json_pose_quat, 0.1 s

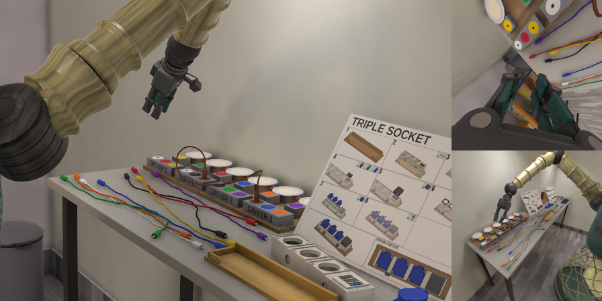R 867 -89 1056, 37 50 -79, -93 15 -34, 28. Camera -924 -935 1422, 91 33 -24, 35 -94 4
{"arm": {"position": [0.867, -0.089, 1.056], "rotation": [0.322, -0.651, 0.685, 0.057], "gripper": 0.028}}

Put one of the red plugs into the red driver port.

{"arm": {"position": [0.893, -0.049, 1.041], "rotation": [0.365, -0.596, 0.711, 0.084]}}
